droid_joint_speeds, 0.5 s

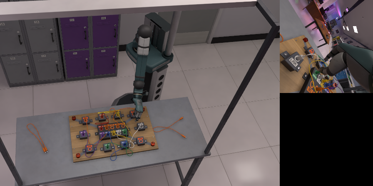R joints -47 37 120 -34 -24, 453 425 140, 43 10 -90, 38 88 28, 16, tips 15 25 125, 15 69 125, 6 43 74. Torso joints 744. Base. Camera 1314 1243 1846, -46 -44 -77, -76 64 10

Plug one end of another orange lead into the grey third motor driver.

[-0.23, 0.06, 0.01, -0.19, 0.80, 0.83, 0.000, 0.000, 0.000, 0.000, 0.000, 0.000, 0.000, 0.000, 0.000, 0.000, 0.000, 0.000, 0.000]
